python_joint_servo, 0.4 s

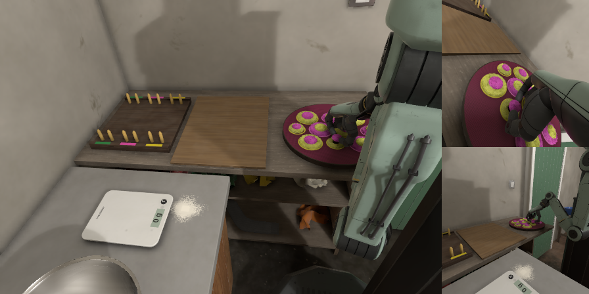R joints 103 -4 139 26 -105 -31, 101 -365 43, 0 0 -100, 52 -85 0, 14, tips 23 33 129, 23 78 130, 8 54 76, -14 52 67. Torso joints 613. Base. Camera 251 389 642, 24 -72 -66, -97 -25 -8
arm.servo_j([1.790, -0.074, 2.426, 0.449, -1.829, -0.536])
arm.gripper.move(0.014)
arm.move_thumb(0.023, 0.033, 0.129)
arm.move_index(0.023, 0.078, 0.130)
arm.move_middle(0.008, 0.054, 0.076)
arm.move_ring(-0.014, 0.052, 0.067)
torso.move(0.613)
base.move(0.000, 0.000, 0.000)

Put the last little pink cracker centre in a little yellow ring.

arm.servo_j([1.789, -0.091, 2.408, 0.445, -1.796, -0.551])
arm.gripper.move(0.000)
arm.move_thumb(0.023, 0.035, 0.127)
arm.move_index(0.024, 0.074, 0.129)
arm.move_middle(0.008, 0.053, 0.077)
